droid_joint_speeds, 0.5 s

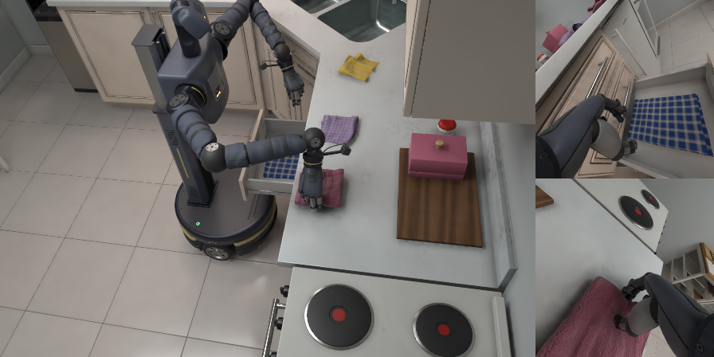R joints 105 53 -103 77 -108 101 -72, 588 -448 929, 0 16 -99, 4 -99 -16, 29, tips 15 25 124, 23 69 125, 6 68 126, -10 40 66, -22 39 60. L joints 59 83 -88 132 69 -31 -4, 366 228 748, 3 -4 -100, -58 82 -6, 41, tips 15 -19 124, 24 -75 126, 6 -75 125, -10 -40 66, -22 -39 60. Torso joints 573. Base. Camera 765 -1379 2196, -22 60 -77, 97 21 -11

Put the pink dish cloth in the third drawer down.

[0.00, -0.01, 0.01, 0.02, 0.02, 0.00, 0.02, 0.85, 0.000, 0.010, -0.001, 0.000, -0.013, 0.000, 0.000, -0.013, -0.001, 0.000, 0.000, 0.000, 0.000, 0.000, 0.000, 0.00, 0.00, 0.00, 0.00, 0.00, 0.00, 0.00, 0.57, 0.000, 0.000, 0.000, 0.000, 0.000, 0.000, 0.000, 0.000, 0.000, 0.000, 0.000, 0.000, 0.000, 0.000, 0.000, 0.000, 0.000, 0.000, 0.000]
